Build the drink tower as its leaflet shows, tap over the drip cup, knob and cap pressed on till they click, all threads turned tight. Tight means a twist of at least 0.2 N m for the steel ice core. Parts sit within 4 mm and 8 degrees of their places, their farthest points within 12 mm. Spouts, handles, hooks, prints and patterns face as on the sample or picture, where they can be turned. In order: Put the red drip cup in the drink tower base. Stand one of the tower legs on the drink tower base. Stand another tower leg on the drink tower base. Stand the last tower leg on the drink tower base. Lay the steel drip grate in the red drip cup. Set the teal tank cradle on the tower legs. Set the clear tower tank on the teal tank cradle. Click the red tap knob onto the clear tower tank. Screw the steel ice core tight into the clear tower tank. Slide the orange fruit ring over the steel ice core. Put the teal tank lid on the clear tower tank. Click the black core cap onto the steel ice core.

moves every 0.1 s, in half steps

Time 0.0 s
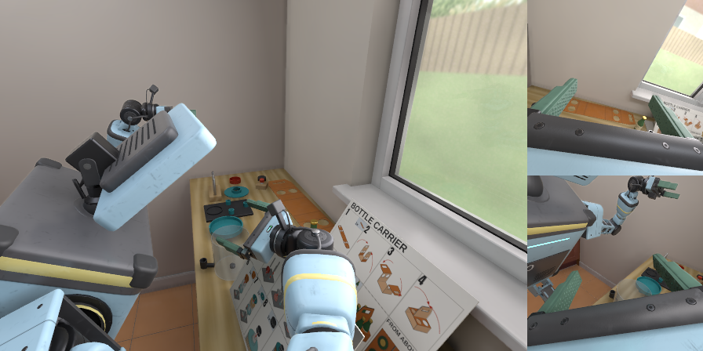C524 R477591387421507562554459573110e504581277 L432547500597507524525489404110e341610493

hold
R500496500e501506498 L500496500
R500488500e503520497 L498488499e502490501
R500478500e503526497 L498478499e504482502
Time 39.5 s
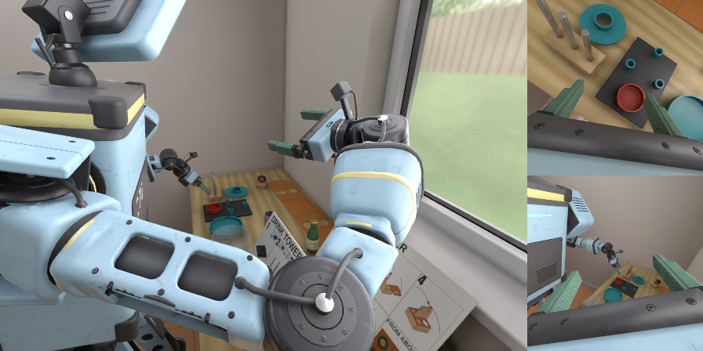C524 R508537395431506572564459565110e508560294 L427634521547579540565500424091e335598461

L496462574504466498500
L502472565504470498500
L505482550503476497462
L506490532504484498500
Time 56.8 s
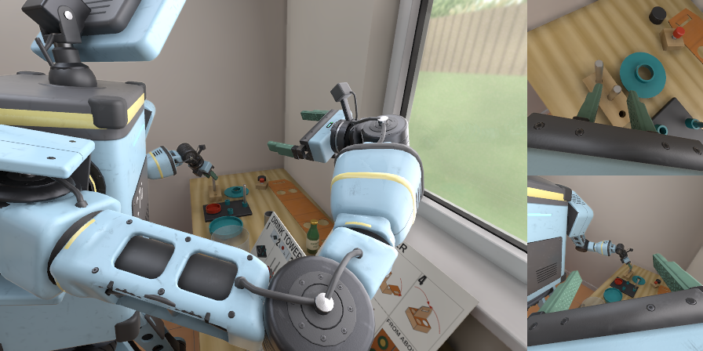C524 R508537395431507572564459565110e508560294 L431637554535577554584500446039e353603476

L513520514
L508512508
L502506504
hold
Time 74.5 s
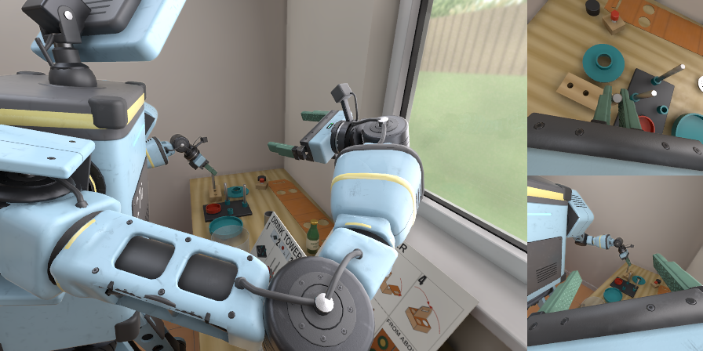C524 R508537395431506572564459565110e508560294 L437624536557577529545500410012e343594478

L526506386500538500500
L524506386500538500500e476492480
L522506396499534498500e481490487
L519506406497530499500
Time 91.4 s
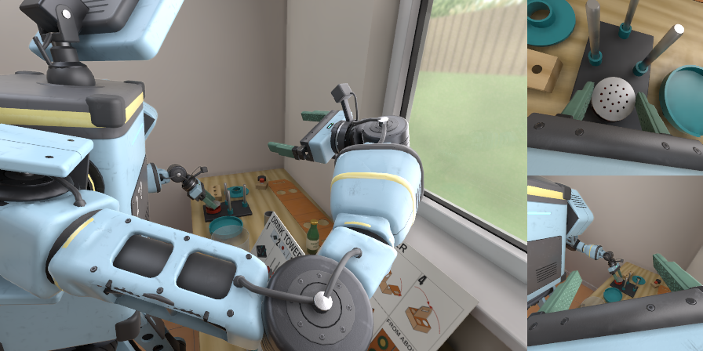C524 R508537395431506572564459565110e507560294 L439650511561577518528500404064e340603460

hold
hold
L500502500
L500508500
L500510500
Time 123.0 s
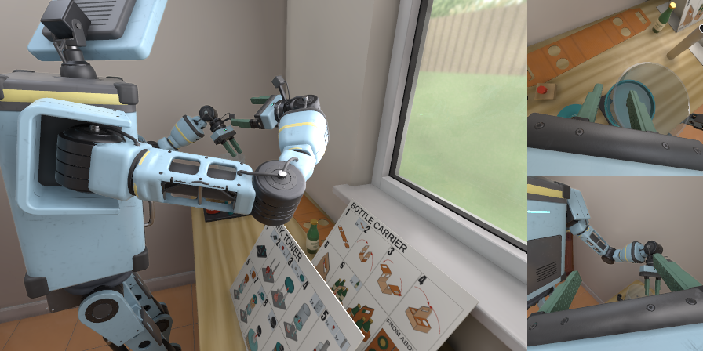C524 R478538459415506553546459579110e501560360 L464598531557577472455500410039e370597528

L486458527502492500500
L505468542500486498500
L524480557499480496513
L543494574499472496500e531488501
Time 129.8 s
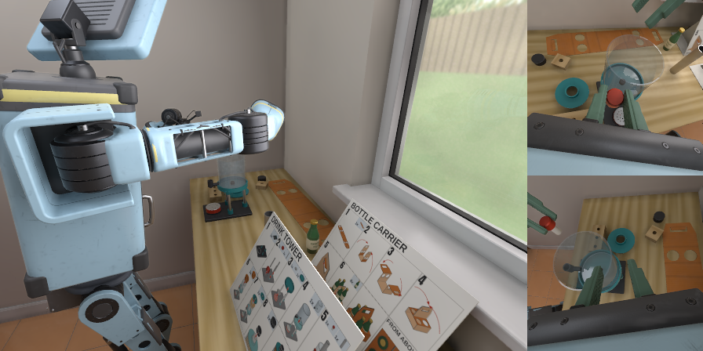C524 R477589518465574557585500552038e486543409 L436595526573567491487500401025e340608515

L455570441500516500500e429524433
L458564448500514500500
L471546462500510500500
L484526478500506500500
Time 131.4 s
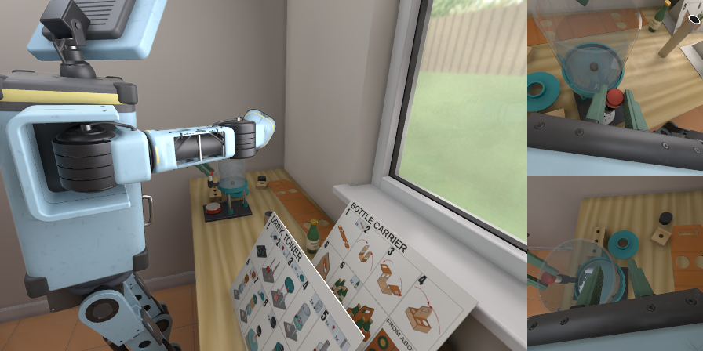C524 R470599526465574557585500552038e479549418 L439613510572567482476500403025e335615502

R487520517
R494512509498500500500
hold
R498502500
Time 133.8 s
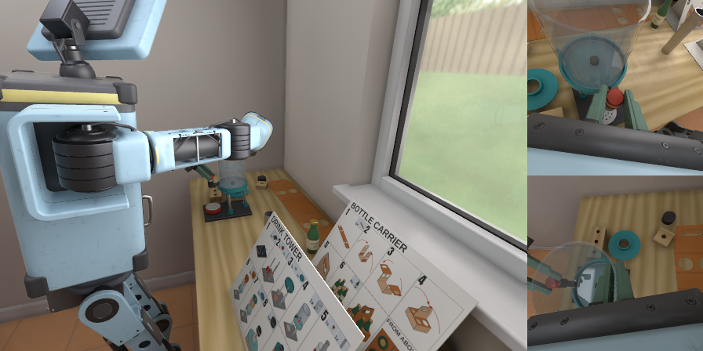C524 R469602528465575557585500552006e475551421 L438618510572567482476500403025e333616500

L502512500
L502512500
R500500500500500500500 L500500500
L502498500
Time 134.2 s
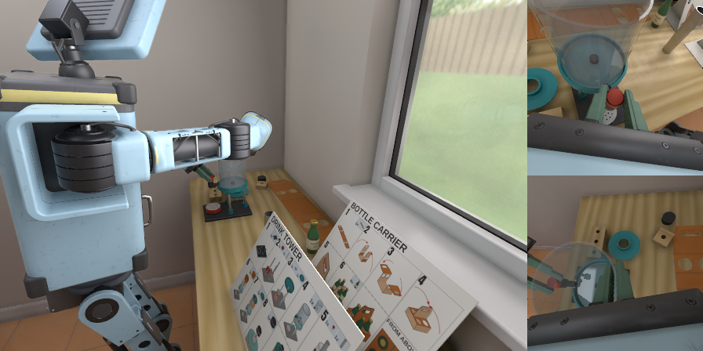C524 R468602528465575557585499553006e475551421 L438619510572567482476500403025e333616499

hold
hold
hold
hold
R500506502 L502504500
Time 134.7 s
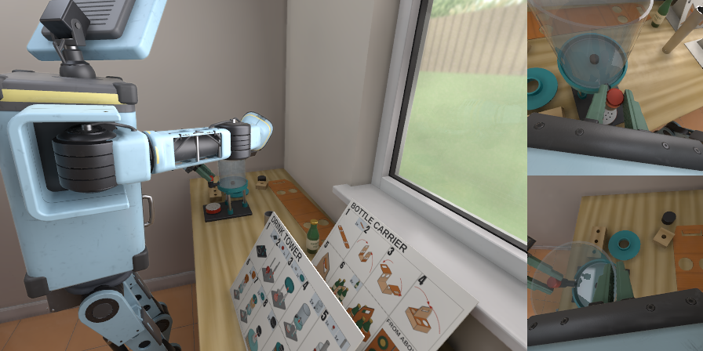C524 R469602528465575557585500553006e475551421 L439619510572567482476500403025e333616499

R500510502 L502510500
R498516502 L502514500
R498522502 L504520499
hold
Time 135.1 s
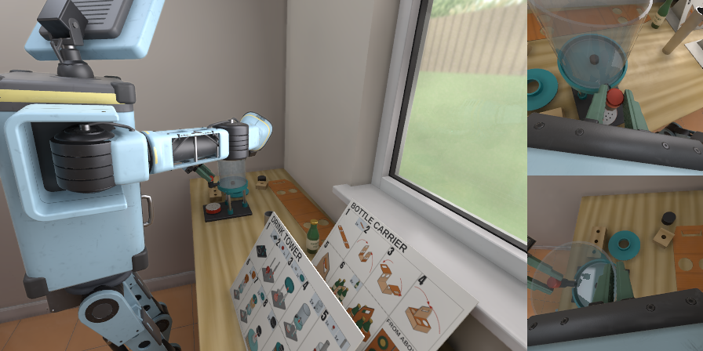C524 R469602528465575557585500553006e474551422 L439619510573566483476501403025e332616499

hold
R499528504 L504522499
R497532505 L504526499
R497536505 L504530499
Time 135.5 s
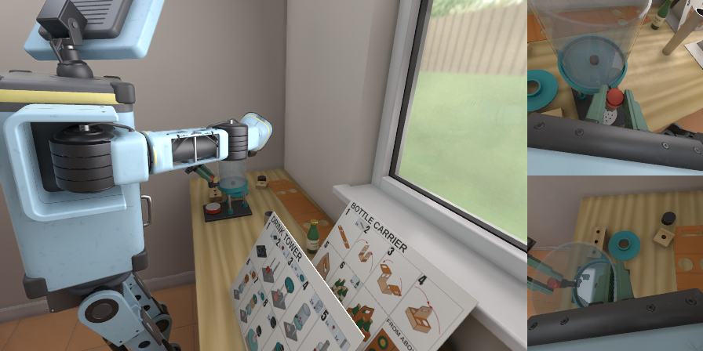C524 R469602528465574557585500553006e474552422 L439619510574566483476501403025e332616498

R497540505 L504532501
hold
hold
hold
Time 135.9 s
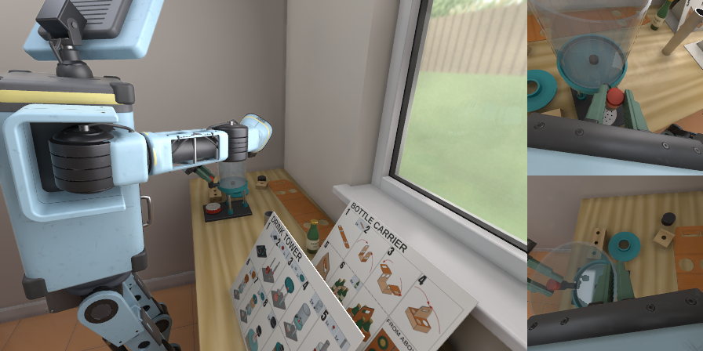C524 R469602528465573558585500552007e474553422 L439620510574565483476501403025e332616498

hold
R498526502 L503520504
R500516502 L503510504
R500508500 L501502504
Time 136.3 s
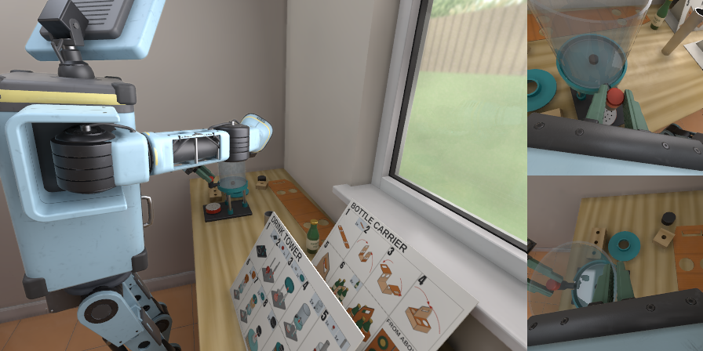C524 R469603528465574558585500552007e475552421 L439620510573566482476500403025e332616498

R500500500 L500496502
R500498500 L500494502501500504500
hold
R498498498
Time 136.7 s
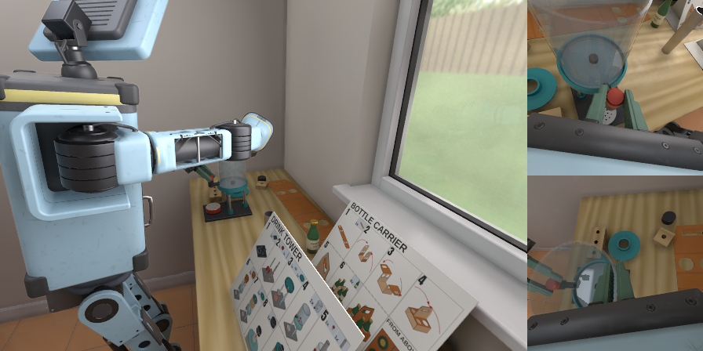C524 R469602528465574557585501552007e475552421 L439619510572567482476500403025e333616500

hold
hold
R500506498500500500532 L500504502500500502527
hold
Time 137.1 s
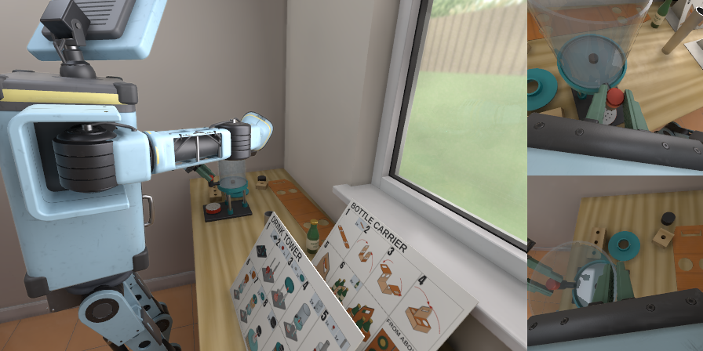C524 R469601528465574557585500552012e475551421 L439619510572567482476500403025e333616500

L500502500
L498504498498500500500
hold
R503498495 L494500501
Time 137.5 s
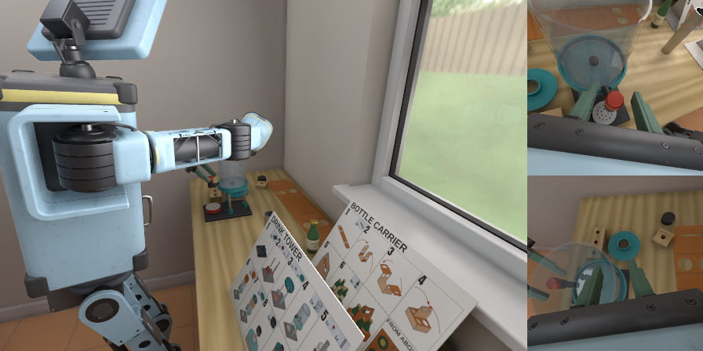C524 R469602528465574557585500552039e475551421 L439619510572567482476500403052e333615500

R506490489 L488494502
R514474477 L481484505
R518462466498498500500 L473478507
R527456457498496498500 L468474514501498504500
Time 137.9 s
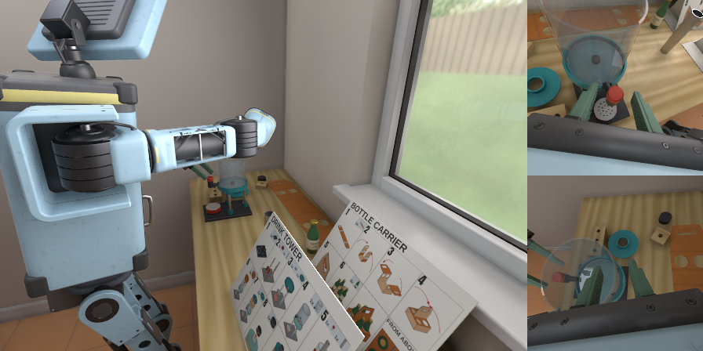C524 R472596524465575557585500552039e481547416 L435615511572567482476500403052e330614501

R534458449497492494526 L470478524501496506500
R546464437494486489500 L482492538501494508500e500490520
R554468428489478486500 L498510545502494512500e514492522
R561474420487474484500 L511522549502492514500e523494526
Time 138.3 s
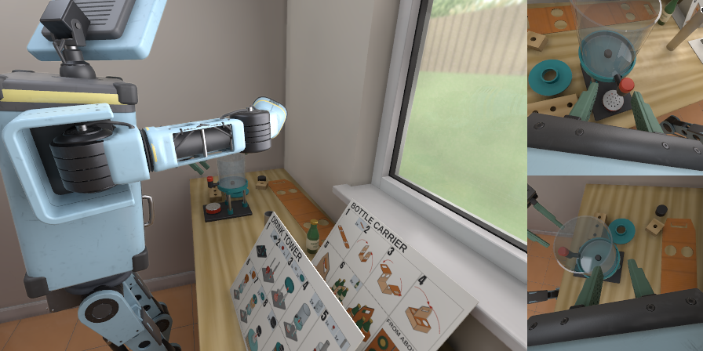C524 R481588510466580550579496561041e489541406 L431613518568572486480500402052e329612505

R564474416487472482500 L519526548502492512500
R557488409484470480500 L514528534500494510500
R545486407486470478500 L512514520501496508500
R527494400486470480500 L504506510
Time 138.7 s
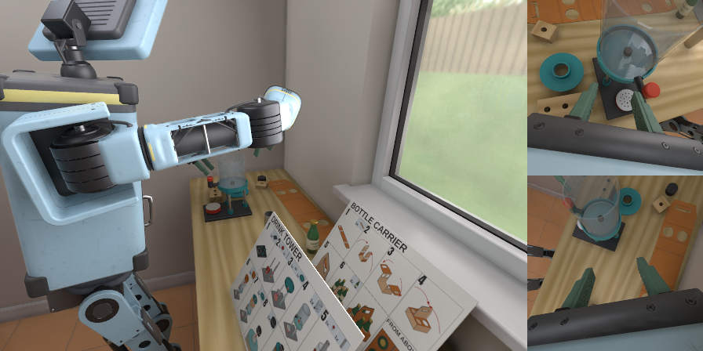C524 R493583491470589535563491577065e494534396 L434617526563577490485499401052e334610510

R514504392486470480500 L500504502
R507508389486470480500e523470423 L500502500
R503512390486470480500
R502524396486470478500
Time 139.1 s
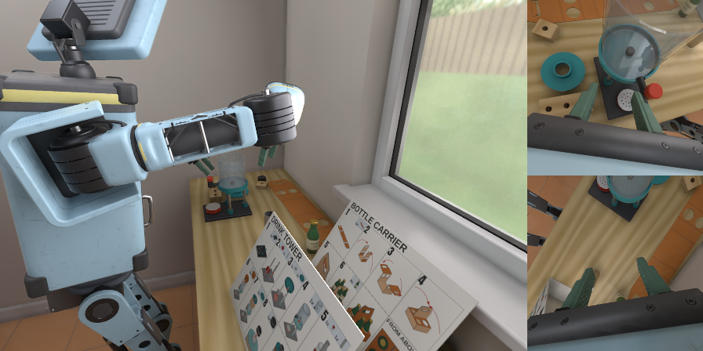C524 R496584468478595520543491590065e500528379 L434618527563577490485500401052e335610510

R504540406484472480500
R507560422484472480500
R509578434486470480500
R508584444487472482500
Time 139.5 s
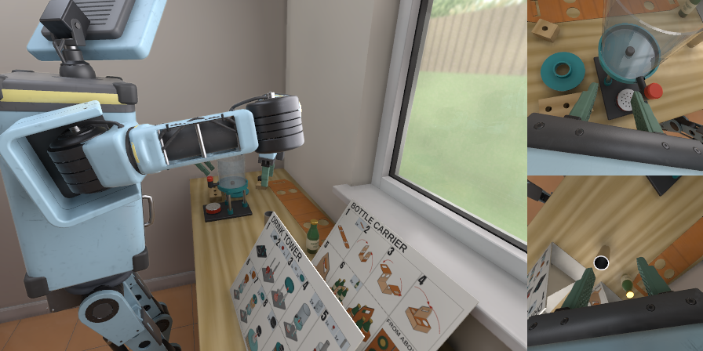C524 R497596450491599507521495598065e502530369 L434618526563577490485499401052e335610510

R510574452489476484500
R506556464492482487500e501508494
R504536479494488491500
R501514492
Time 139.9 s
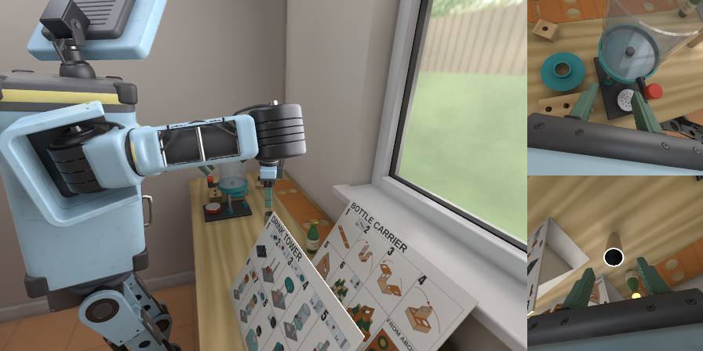C524 R499609442500600500507500600065e502532367 L434618526563577490485500401052e335610510

R500506498
hold
R500500500
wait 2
R500502500 L500502500
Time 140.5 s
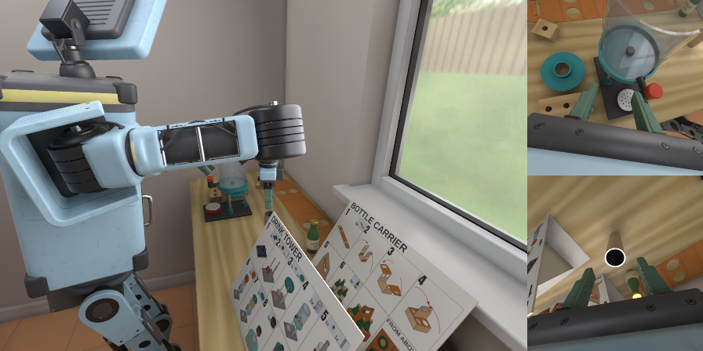C524 R499609441501600500507500600065e502533367 L434618526563577490485500401052e335610510

hold
R500502500
L500502500
hold
hold
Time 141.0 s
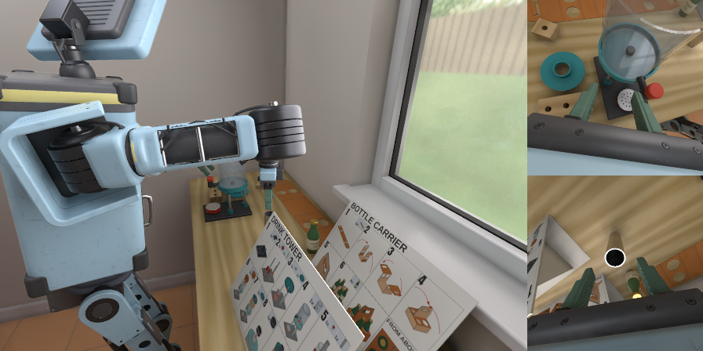C524 R499610441501600500507500600065e502533367 L434618526563577490485499401052e334610510

R500508500
R500520500
R500538500
R500550500
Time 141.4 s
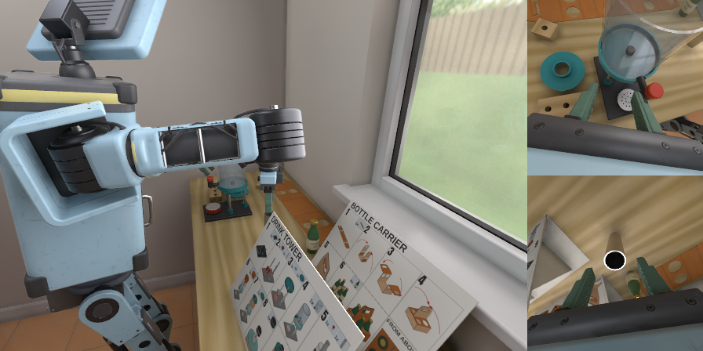C524 R499614441501600500507500600065e502535368 L434618526563577490485499401052e334610510

R502556498
R502554498
R502540500
R500526500502500502500
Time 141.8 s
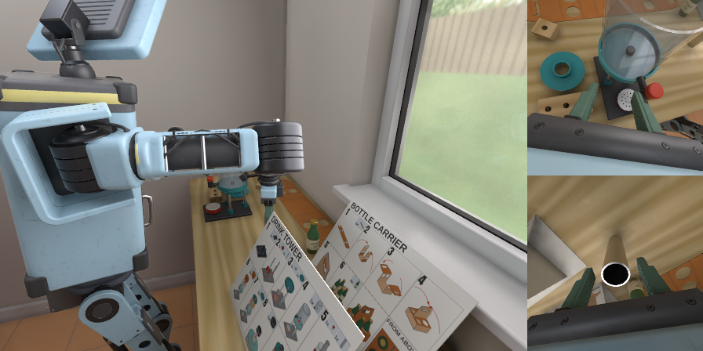C524 R499625441500600500507500600065e502541369 L434618526563577490485499401052e334610510

R500512500
R500504500500500500500
hold
R500500500500500500460
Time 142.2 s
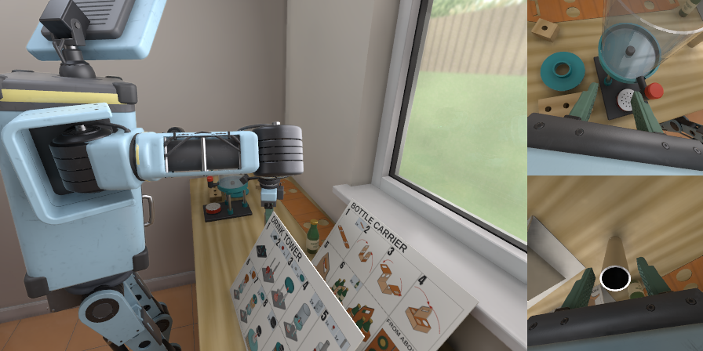C524 R499626441500600500507500600065e502542369 L434618526563577490485500401052e334610510

R500500500500500500460
R500500500500500500460
R500500500500500500460
R500500500500500500490
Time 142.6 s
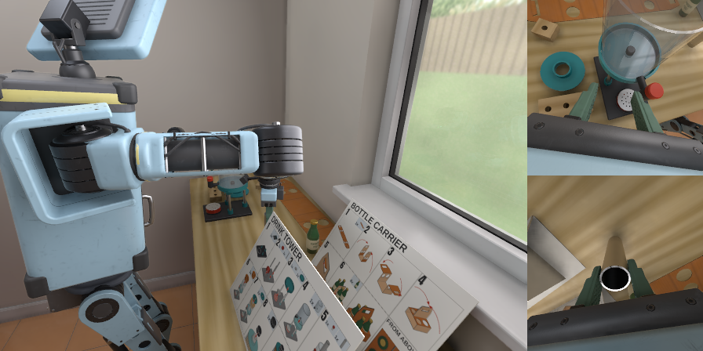C524 R499626441500600500507500600038e502542369 L434618526563577490485499401052e334610510

R500500500500500500490
R500500500500500500490
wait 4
R500494500
R500486500
R498472502
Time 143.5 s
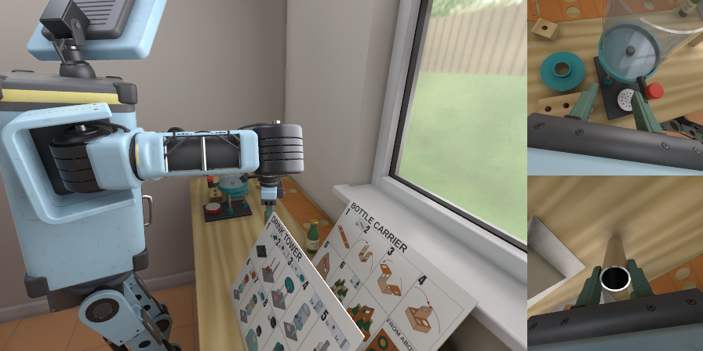C524 R499624441500600500507500600038e502542369 L434618526563577490485499401052e334610510

R493458505
R484442511
R475430517
R462426529e494456521
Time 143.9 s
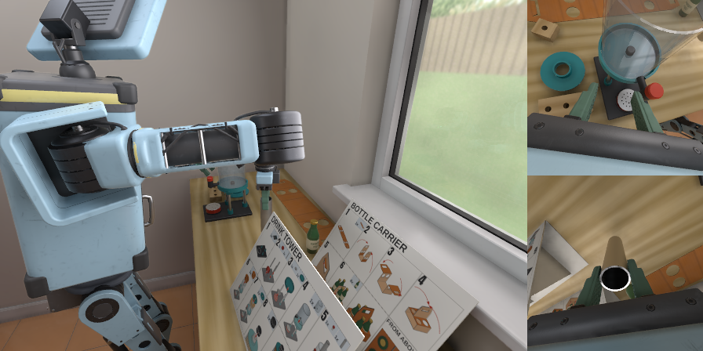C524 R495611444500600500507500600038e502536369 L434618526563577490485500401052e334610510

R452424537e490454534
R441426545e487458543
R433430548e484462549
R432436551e481464554
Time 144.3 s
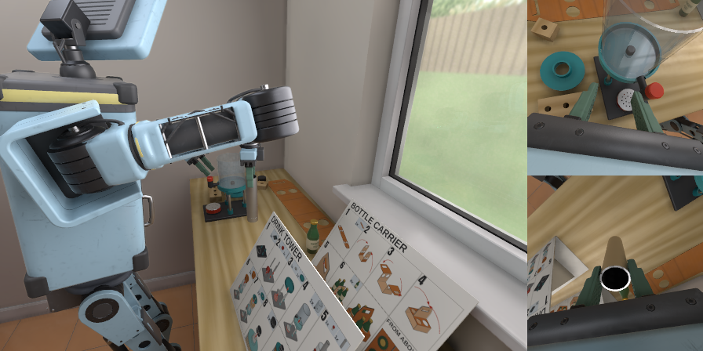C524 R481596454500600500506500600038e500526378 L434618526563577490485499401052e334610510

R434440550e477466553
R444450542
R455460532
R469476522
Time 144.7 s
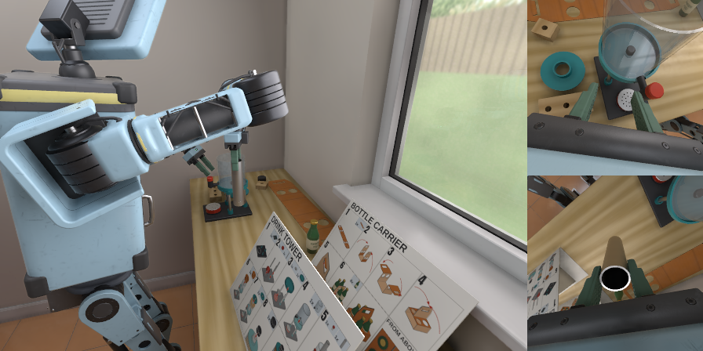C524 R470586462500600500506500600038e495520389 L434618527563577490485499401052e334610510

R482484513
R493492505
hold
hold
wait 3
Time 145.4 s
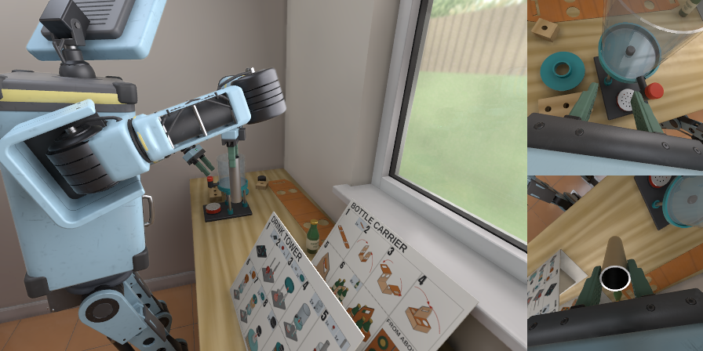C524 R468584463500600500506500600038e494519390 L434618526563577490485499401052e334610510

B506505500
B515513500
B525521499
B533526499
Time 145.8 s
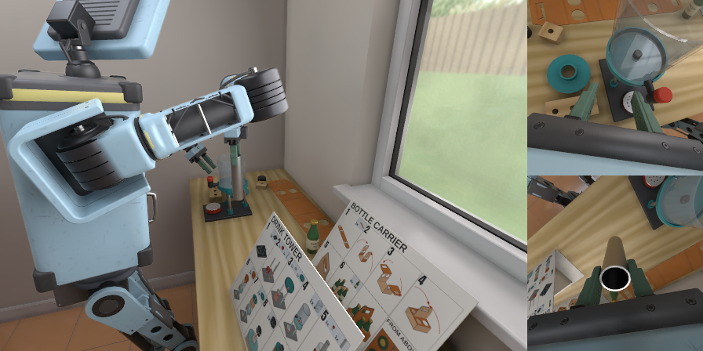C524 R471584469500600500507500600038e496519397 L436618533563577490485500401052e337610517

B535529499
B533528499
B528523499
B519515500
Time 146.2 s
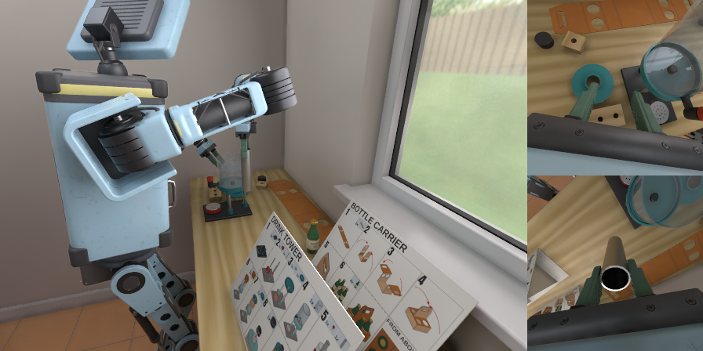C524 R477584488500600499507501600038e502519415 L443619551563577489484499401052e343610535

B508506500
hold
hold
hold
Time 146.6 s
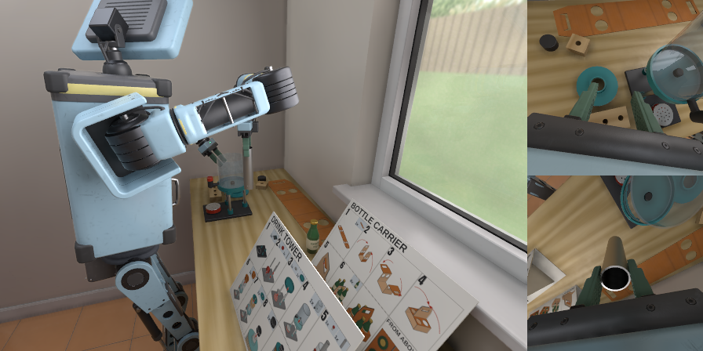C524 R478584489500600500507500600038e503519417 L444618553563577490484500401052e344610537

hold
hold
hold
hold
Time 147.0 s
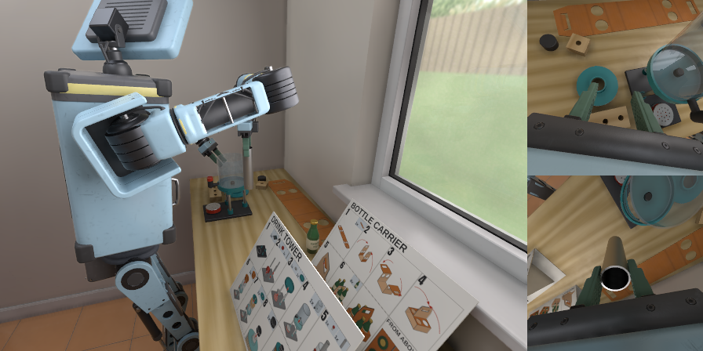C524 R478584490500600500507500600038e503519417 L444618553563577490484499401052e344610537

hold
hold
R499488504500498500500
R495472507500496500500
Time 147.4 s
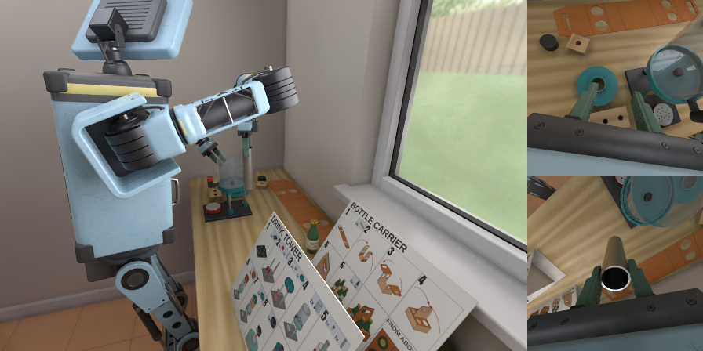C524 R478583490500600500506500600038e503519417 L444618553563577490484499401052e344610537

R490448512500492500500
R487430519500488500500
R482414526500484498500
R479408530500482500500
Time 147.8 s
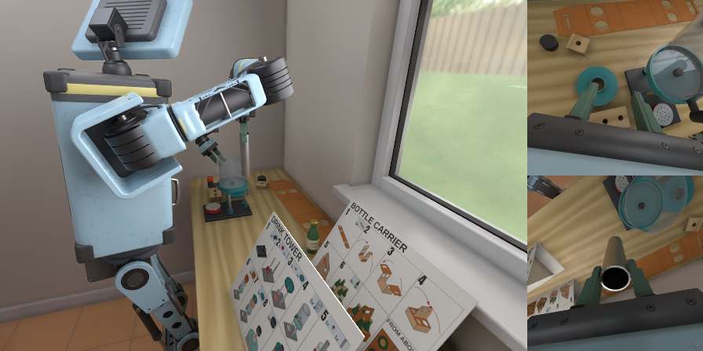C524 R475569494501600500498500600038e499513420 L444618553563577490484500401052e344610537

R473416541500482500500
R467436553500480500500
R459464566500480500500
R455486575502480500500
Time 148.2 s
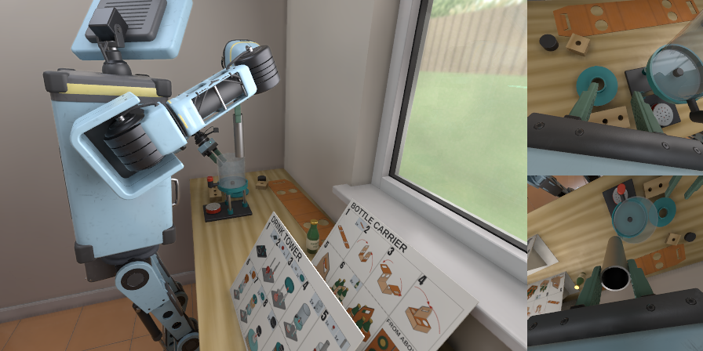C524 R468555505500600499483501599038e491508431 L444618553563577490484500401052e344610537

R458512573502482500500e449508566
R470532560500486500500
R489550541500492498500
R504564524
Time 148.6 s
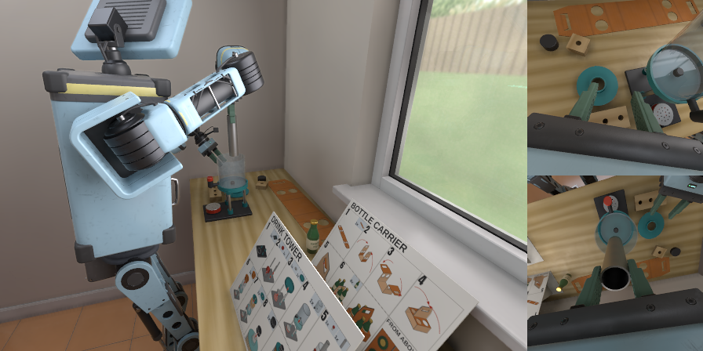C524 R461561518501600499473501596038e482512443 L444618553563577490484499401052e344610537

R510564510502498500500
R511558504
R511542502
R506524501
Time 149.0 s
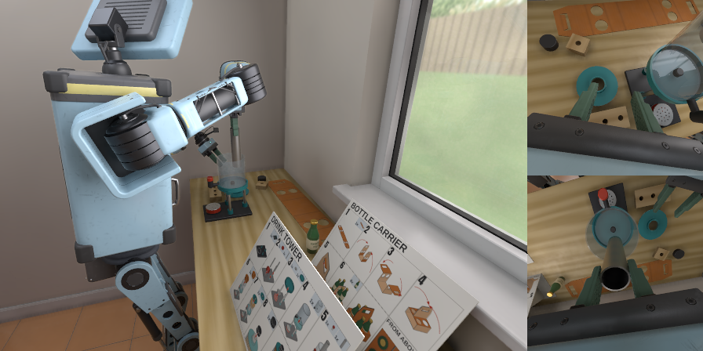C524 R464573519501600500472500596038e484518444 L444618553563577490484499401052e344610537

R502510500
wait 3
R500500500
hold
R500502500
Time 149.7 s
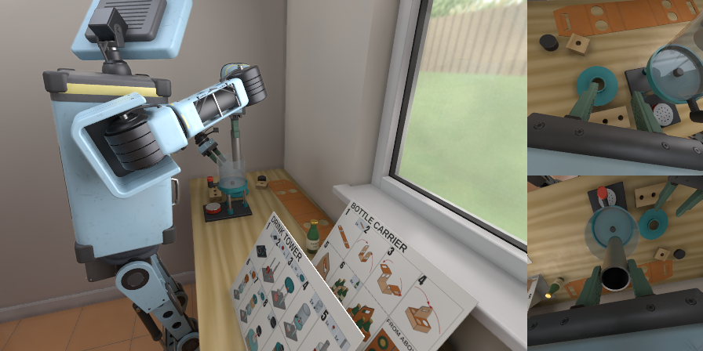C524 R464575519501600500472500596038e484519444 L444618553563577490484499401052e344610537

hold
hold
hold
R496512499
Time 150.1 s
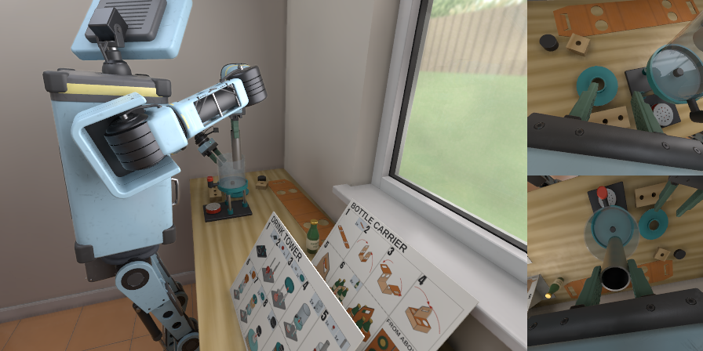C524 R464575519501600500472500596038e484519444 L444618553563577490484499401052e344610537

R489526498
R481546495498500502500
R474558492
R476552492498500502500
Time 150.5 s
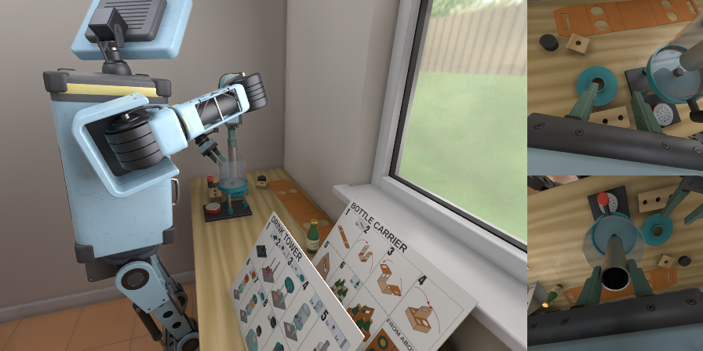C524 R460585518500600499472501596038e485524445 L444618553563577490484499401052e344610537

R485534495
R494516499
R498506500
hold
hold
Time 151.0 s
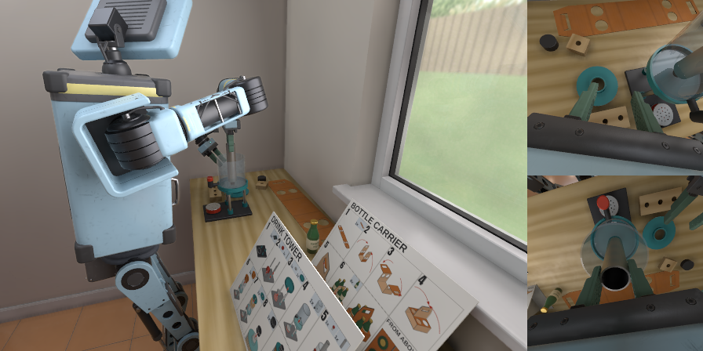C524 R458589518499600499472501596038e485526446 L444618553563577490484500401052e344610537

hold
R500504500
R500510500
R498512498
R498510498
